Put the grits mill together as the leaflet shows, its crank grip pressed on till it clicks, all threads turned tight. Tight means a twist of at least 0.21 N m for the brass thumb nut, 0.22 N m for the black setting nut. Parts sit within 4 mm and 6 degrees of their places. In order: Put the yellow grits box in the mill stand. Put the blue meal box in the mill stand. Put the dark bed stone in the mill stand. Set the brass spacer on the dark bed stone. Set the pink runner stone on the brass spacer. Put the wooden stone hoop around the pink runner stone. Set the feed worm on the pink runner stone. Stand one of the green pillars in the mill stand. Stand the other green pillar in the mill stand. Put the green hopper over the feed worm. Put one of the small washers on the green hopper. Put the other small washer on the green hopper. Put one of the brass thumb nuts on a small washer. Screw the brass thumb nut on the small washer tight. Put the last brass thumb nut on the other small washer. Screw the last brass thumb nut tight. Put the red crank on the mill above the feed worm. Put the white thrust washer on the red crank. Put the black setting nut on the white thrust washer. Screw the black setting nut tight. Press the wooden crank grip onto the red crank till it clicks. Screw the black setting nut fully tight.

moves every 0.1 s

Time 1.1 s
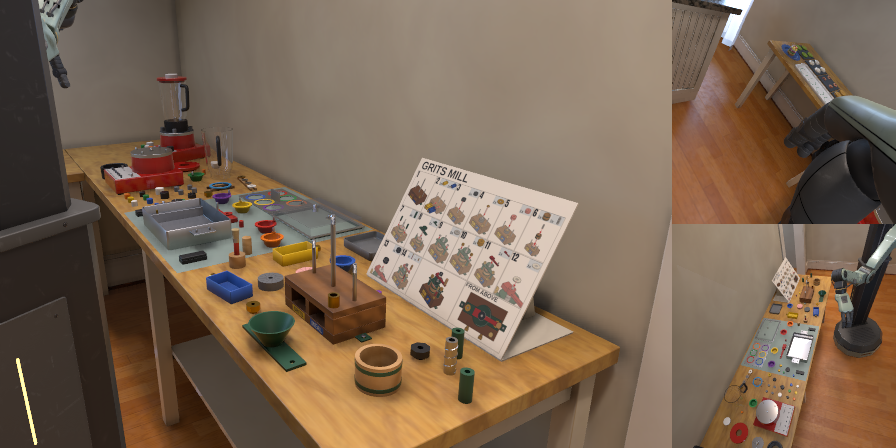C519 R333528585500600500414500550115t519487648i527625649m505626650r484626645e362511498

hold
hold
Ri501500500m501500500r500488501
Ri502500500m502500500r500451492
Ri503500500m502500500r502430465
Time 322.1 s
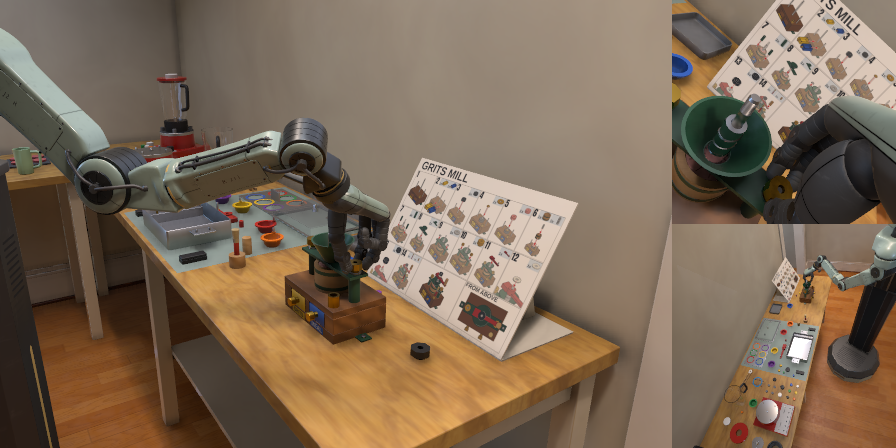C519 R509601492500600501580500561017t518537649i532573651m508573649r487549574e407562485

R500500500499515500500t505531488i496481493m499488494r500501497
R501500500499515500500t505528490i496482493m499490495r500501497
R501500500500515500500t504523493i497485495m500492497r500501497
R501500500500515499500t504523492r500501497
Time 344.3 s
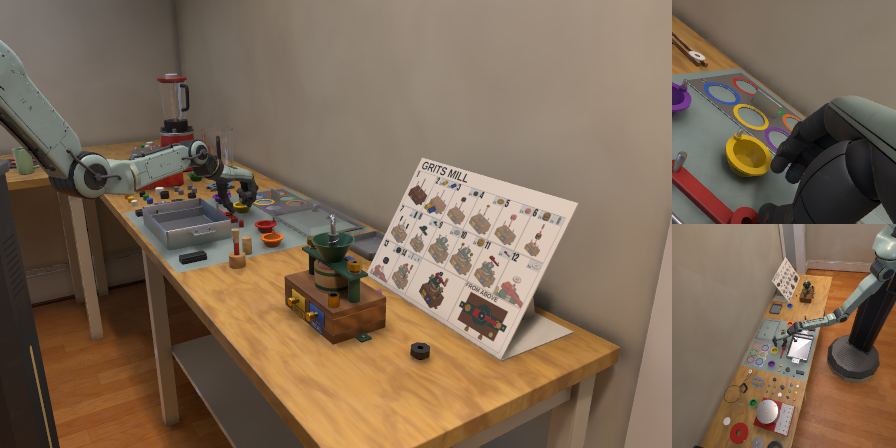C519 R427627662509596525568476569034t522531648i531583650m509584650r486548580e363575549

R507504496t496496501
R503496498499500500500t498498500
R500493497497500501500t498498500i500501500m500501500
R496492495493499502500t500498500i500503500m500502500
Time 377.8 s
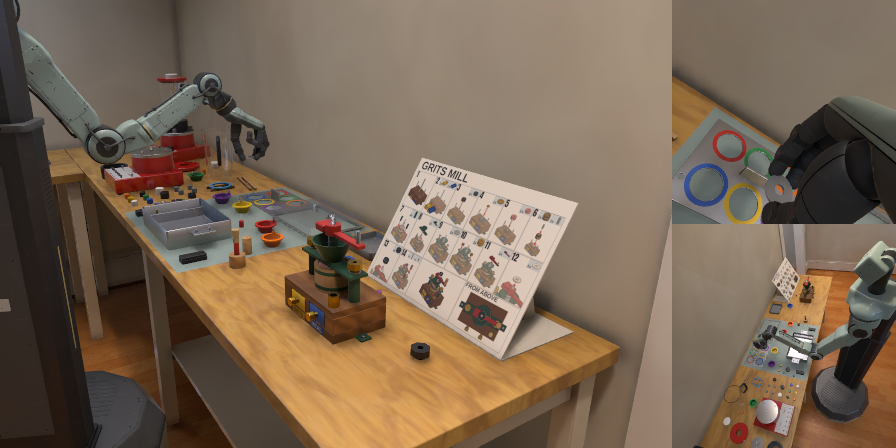C519 R430595698501600501588499548024t519534648i531577650m508577649r486551568e339576639

R507471456500498501500
R506473461500498501500
R505477466499498501500
R504482474
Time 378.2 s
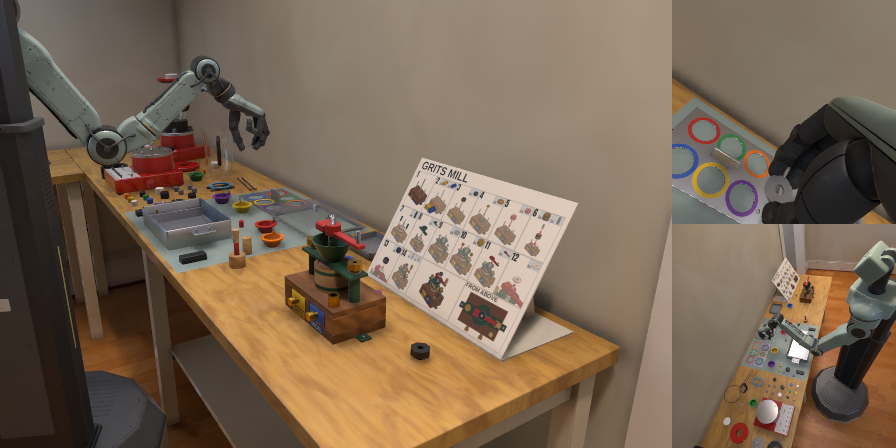C519 R432584681500600501586499551024t519534648i531577650m508577649r486551568e344576633

R503487481499499500500
R502493490
R501498496
hold
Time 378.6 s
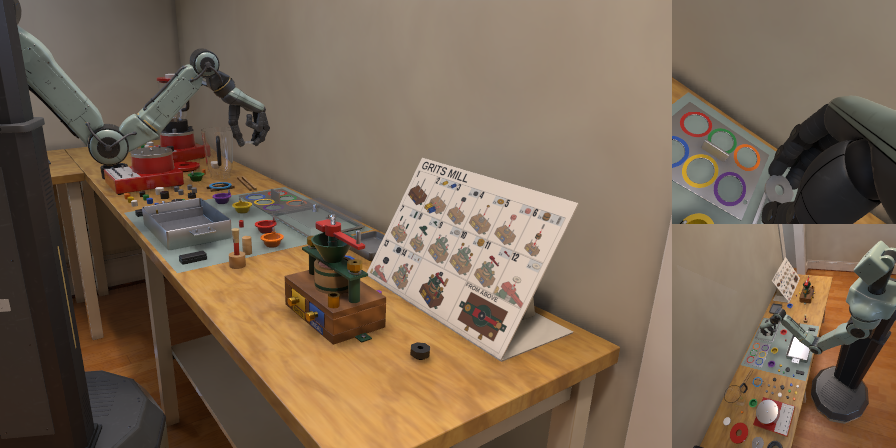C519 R433580675500600500586500551024t519534648i531577650m508577649r486551568e346575631

hold
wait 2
B499500502
B493500508
B483500518
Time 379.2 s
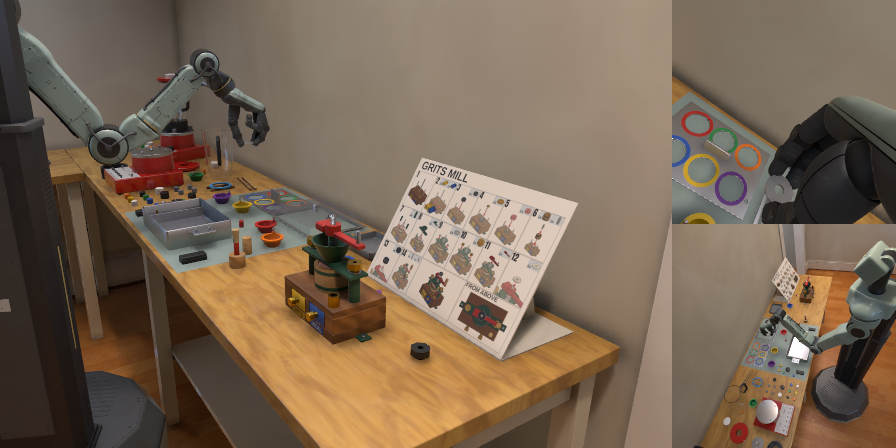C519 R433580676500600500585500552024t519534648i531577650m508577649r486551568e346575631

B473499529
R499498497 B464499540
R499499499 B456498547
B451498553
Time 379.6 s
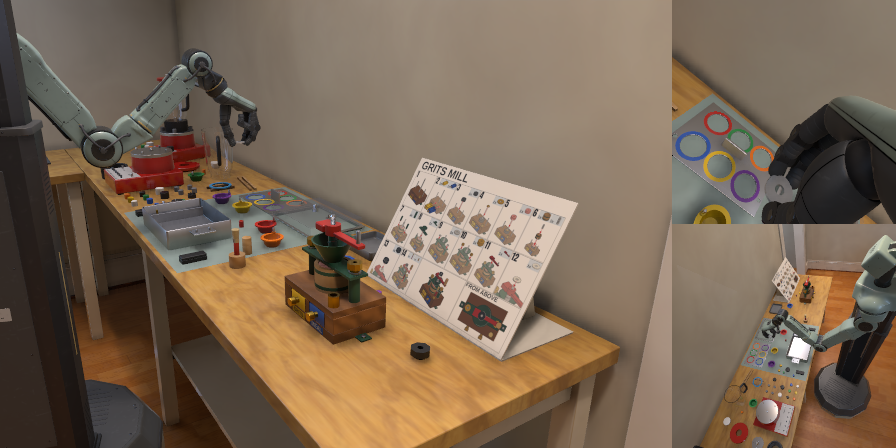C519 R425580676500600500579500562024t519534648i531577650m508577649r486551568e344575622

R500500500 B447497558
B444497561
B443497562
B444497560
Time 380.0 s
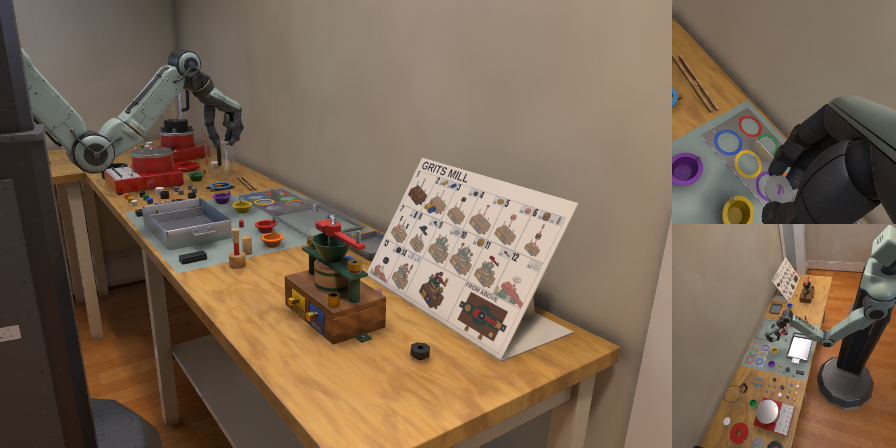C519 R413580675500600500566500575024t519534648i531577650m508577649r486551568e343575606

B448497558
Rt502507498 B453497552
B459498545
B466498535
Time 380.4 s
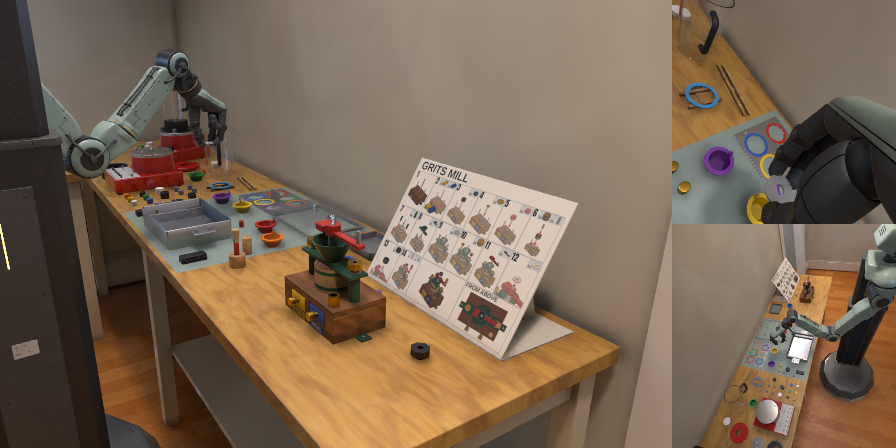C519 R403580672500600500553500585024t520534648i531577650m508576649r486551568e345575593

B475499526
R500500501 B485499515
R501501501 B494499505
R500501501 B494499498
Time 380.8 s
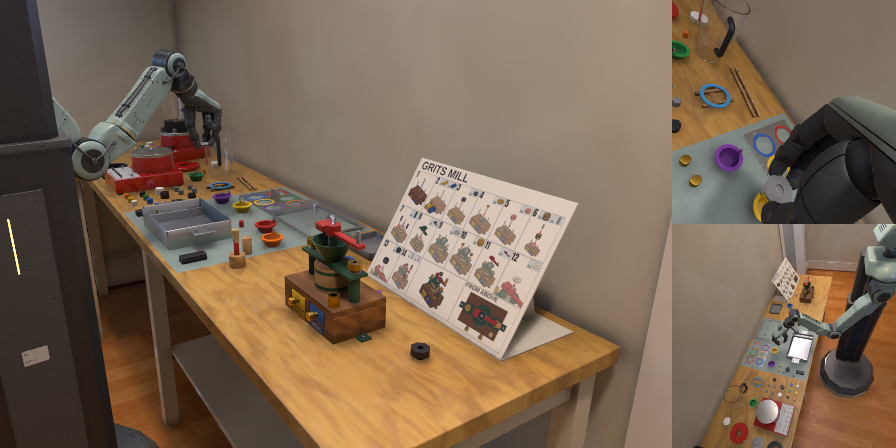C519 R401580670500600500548500587024t520534648i531577650m508576649r486551568e347575588

B487500490
B478500481
B469500472
R503499497501500501500t500507499 B461501465
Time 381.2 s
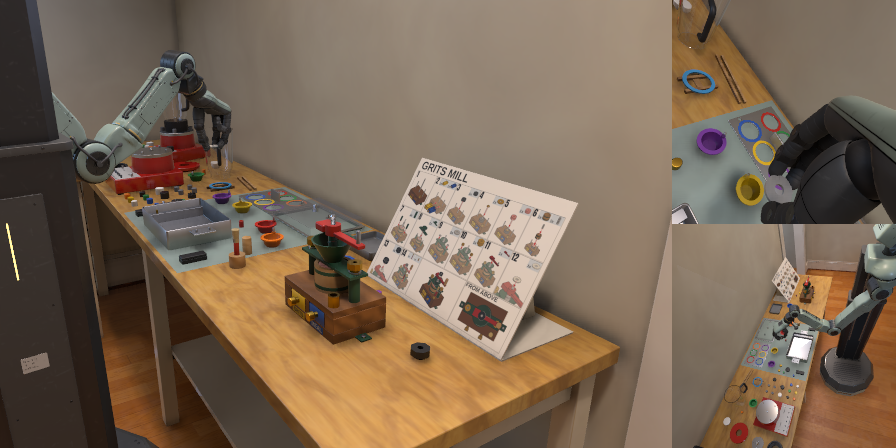C519 R412580660501600500552500585024t520534648i531577650m508576649r486551568e355575580

B455501458
B449502454
R500499499 B445503449
B441503447
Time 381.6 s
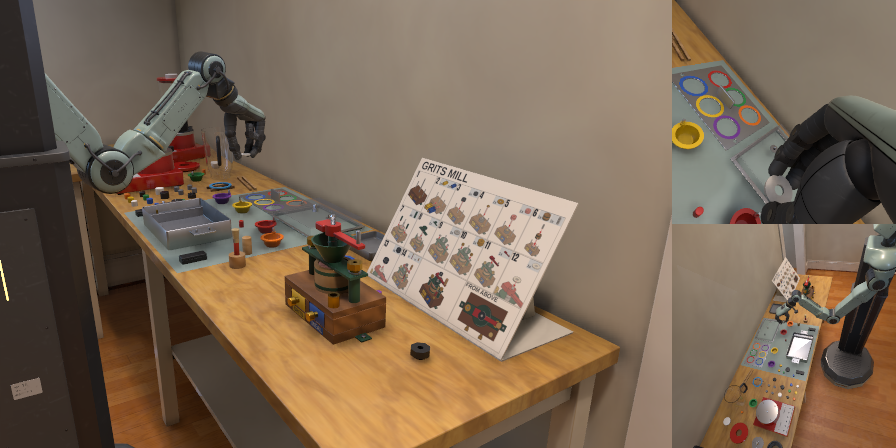C519 R441580629500600500563500577024t519533649i531577650m508576649r486551568e374575558

B439503448
B439503447
B440504446
B442504449
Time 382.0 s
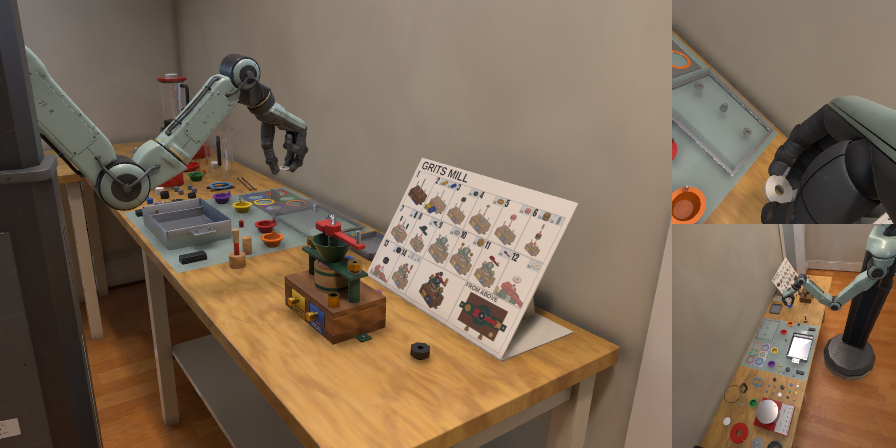C519 R471580587500600501575500566024t519533649i531577650m508576649r486551568e393575527

B445503455
B450503460
B456502463
B463502470
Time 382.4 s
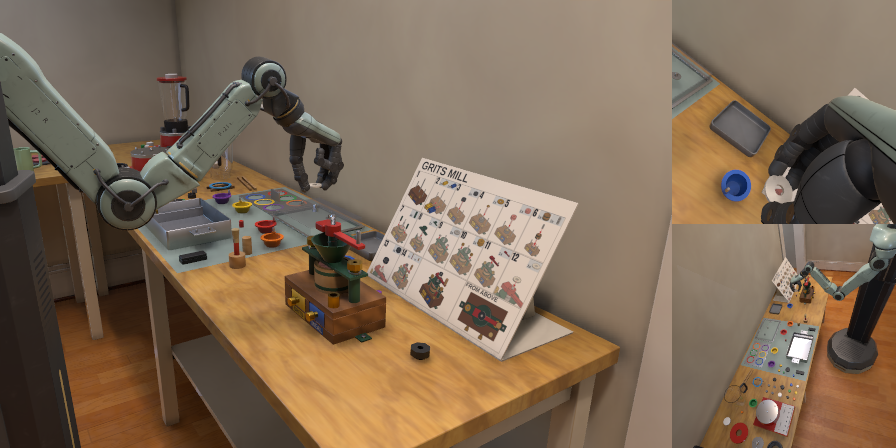C519 R490580548500600501583500556024t519533649i531577650m508576649r486551568e405575500

B471501477
R499500502 B480501484
R498500503 B488501491
hold
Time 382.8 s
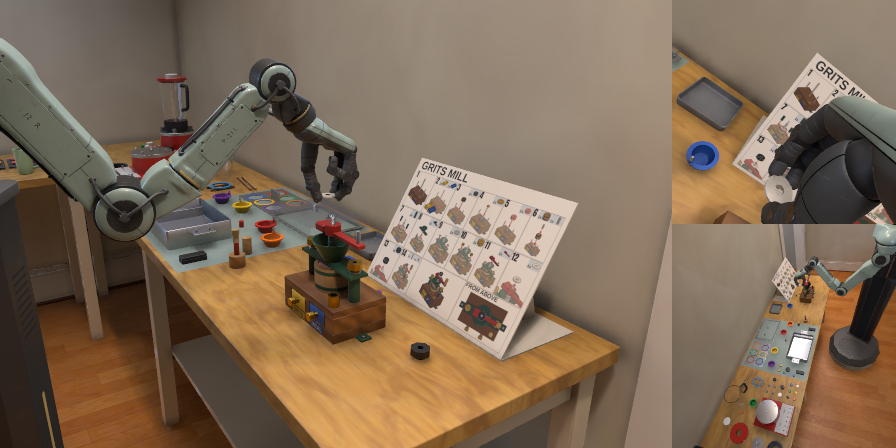C519 R496580531500600501586500551024t519533649i531577650m508576649r486551568e408575488

hold
hold
hold
hold
